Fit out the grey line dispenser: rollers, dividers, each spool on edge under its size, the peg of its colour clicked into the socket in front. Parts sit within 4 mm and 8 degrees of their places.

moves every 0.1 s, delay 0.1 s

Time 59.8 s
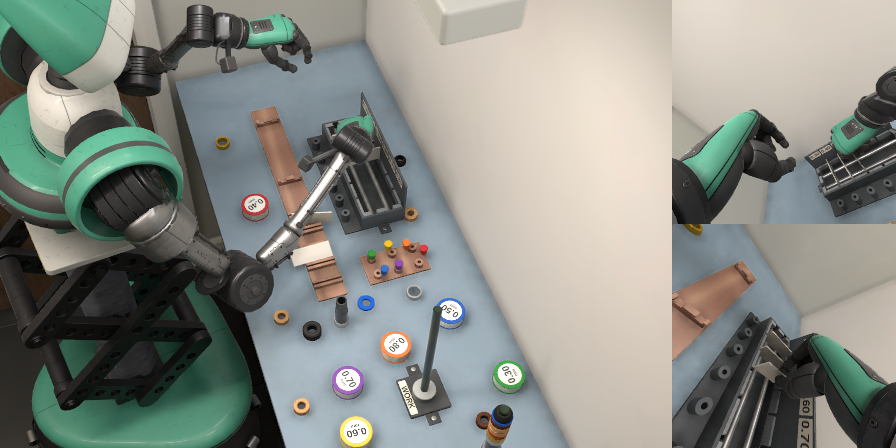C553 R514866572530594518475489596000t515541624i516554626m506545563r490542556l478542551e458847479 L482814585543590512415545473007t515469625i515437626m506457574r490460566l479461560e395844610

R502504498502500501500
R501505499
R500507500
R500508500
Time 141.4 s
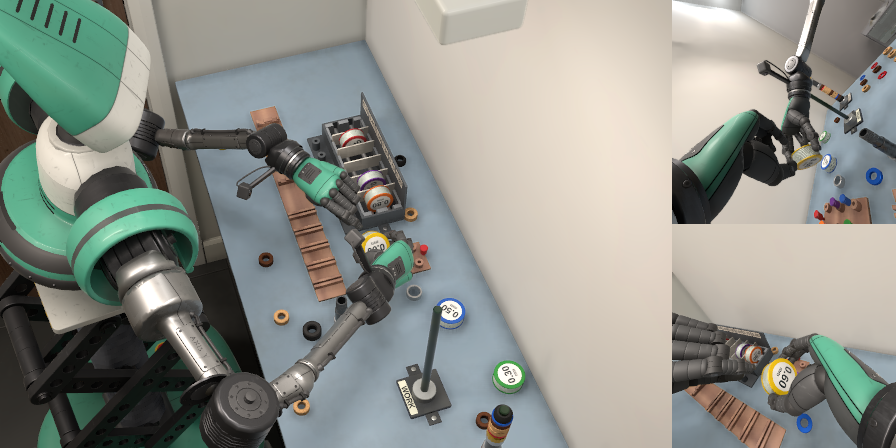C553 R520849500465565568589499546052t515512624i524579625m506579625r490542556l478542551e468796390 L508839506568568471465564568016t515475624i515431625m506457574r490460566l479461560e398851571

hold
hold
L504503498t500504500i500497500
L508506495501500500500e509497501
L512510493e513493505
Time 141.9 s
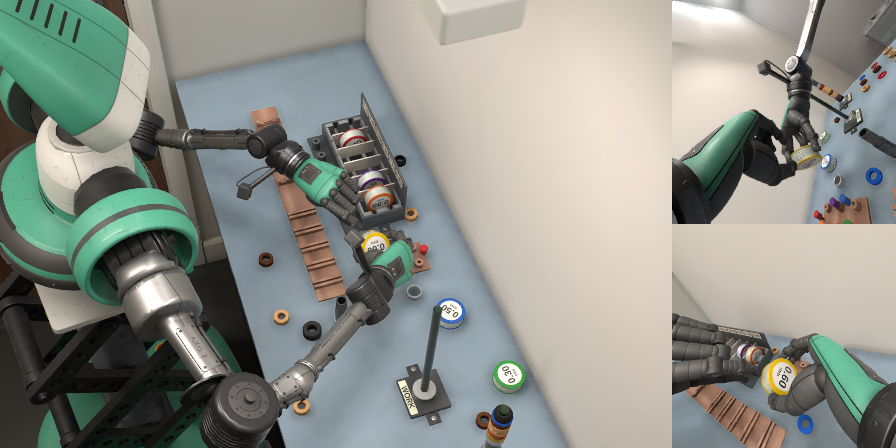C553 R520849500465564568589499546052t515512624i524579625m506579625r490542556l478542551e468796390 L508839505568568471465564568016t515475624i515431625m506457574r490460566l479461560e398851571

L513512494e513491509
L511511496e511491508
L508508497e509493506
L504504498
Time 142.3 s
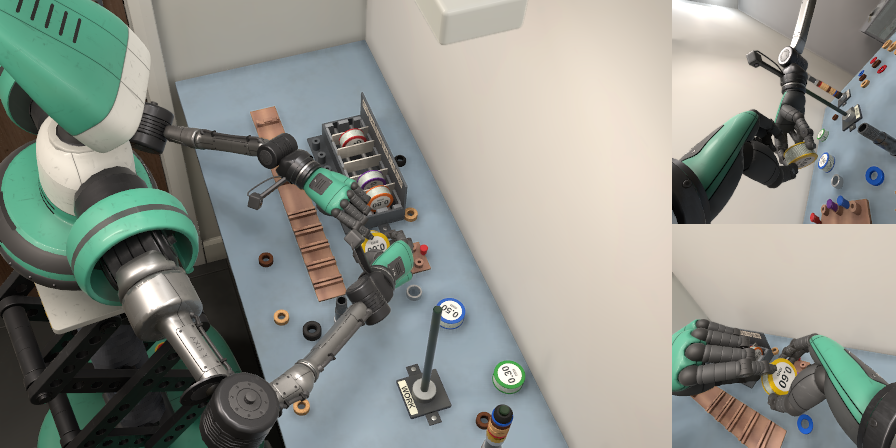C553 R520849499465564568589499546052t515512624i524579625m506579625r490542556l478542551e468796389 L513844503567568472465563569021t515479624i516428625m506457574r490460566l479461560e403848574

hold
L500500500
hold
R500499500
Lt500494500i500504500
hold
